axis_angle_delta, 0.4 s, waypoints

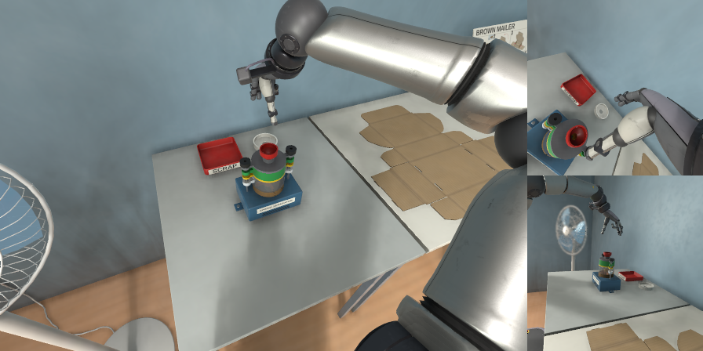R 541 -205 295, 1 0 -100, 100 -1 1, 81, tips 13 -11 103, 20 89 104, 5 90 105, -9 34 56. Base. Head -22 48. Camera 124 -32 581, 62 -26 -74, -38 -92 0

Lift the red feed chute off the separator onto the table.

position: -1.4 -0.7 -5.5; thumb: 0.0 0.0 0.0; ring: 0.0 0.0 0.0
base: 0.0 0.0 0.0
head: 0.1 0.0
